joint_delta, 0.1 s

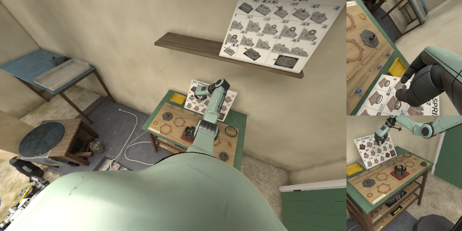R joints 1 45 54 37 -83 -96, 768 108 260, 34 0 -94, 0 100 0, 6, tips 19 38 149, 21 75 150, 8 53 89, -13 49 79. Torso joints 804. Base. Camera 53 19 960, 53 25 -81, 43 -90 0

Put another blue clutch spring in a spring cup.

R500499503499499502501t500501500i500500500m500500500r500500500 T474 B500500500
